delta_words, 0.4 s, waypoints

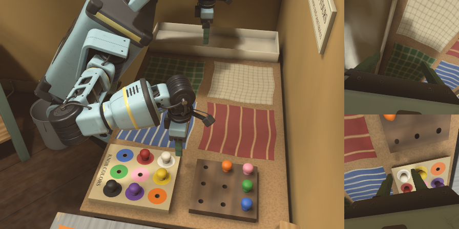R 19 823 762, 1 100 1, -17 1 -99, 50. L 128 768 1325, 0 100 0, -3 0 -100, 110. Base. Camera 1730, -1 67 74, 100 1 0

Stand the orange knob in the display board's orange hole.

R right 130 down 10 near 27 tipaway 0 L right 0 B500500500
